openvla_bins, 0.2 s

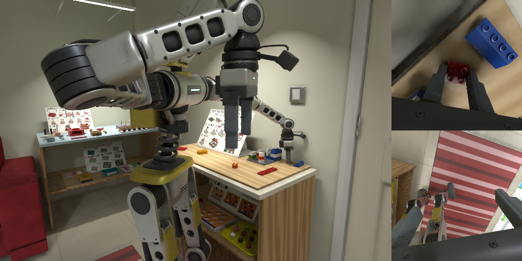R 85 8 451, 2 98 18, -40 17 -90, 110. L 524 168 1310, 10 98 15, -29 18 -94, 31. Base. Camera 442, -2 -98 -18

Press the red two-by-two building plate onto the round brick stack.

128 128 128 128 128 128 255 123 115 124 128 136 130 0 128 128 128
